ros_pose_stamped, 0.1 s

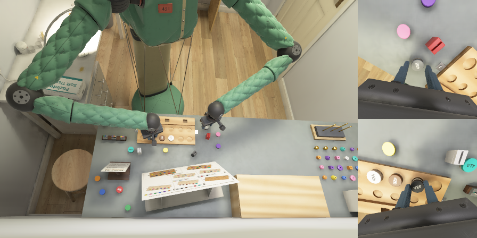R 543 -266 41, 0 1 -100, 0 -100 -1, 33. L 599 66 33, 0 0 -100, 0 -100 0, 42. Base. Camera 918 -396 1143, -34 26 -90, 41 91 10
right_pose: {position: {x: 0.5430, y: -0.2662, z: 0.0409}, orientation: {x: -1.000, y: 0.000, z: -0.001, w: 0.003}}
right_gripper: {position: 0.0327}
left_pose: {position: {x: 0.5994, y: 0.0657, z: 0.0329}, orientation: {x: 1.000, y: -0.001, z: 0.001, w: 0.000}}
left_gripper: {position: 0.0418}
base: {forward: 0.0000, left: 0.0000, turn_left: 0.000}

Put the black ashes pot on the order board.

right_pose: {position: {x: 0.5429, y: -0.2663, z: 0.0330}, orientation: {x: -1.000, y: 0.000, z: -0.001, w: 0.003}}
right_gripper: {position: 0.0266}
left_pose: {position: {x: 0.5993, y: 0.0655, z: 0.0229}, orientation: {x: 1.000, y: -0.001, z: 0.001, w: 0.001}}
